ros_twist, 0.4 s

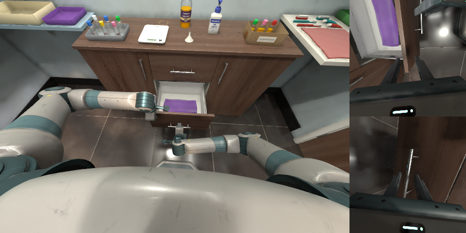R 475 -2 431, 74 1 -67, 67 1 74, 42. L 498 152 582, 37 2 -93, -93 -4 -37, 48. Base. Head 4 60. Camera 120 6 1209, 50 3 -87, 7 -100 0

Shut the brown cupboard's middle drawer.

right_twist: {linear: {x: 0.001, y: 0.001, z: 0.001}, angular: {x: 0.00, y: -0.02, z: -0.02}}
right_gripper: {position: 0.002}
left_twist: {linear: {x: 0.000, y: 0.000, z: 0.000}, angular: {x: 0.00, y: 0.00, z: 0.00}}
left_gripper: {position: 0.048}
cmd_vel: {linear: {x: 0.000, y: 0.000}, angular: {z: 0.000}}
head: {pan: 0.00, tilt: 0.00}
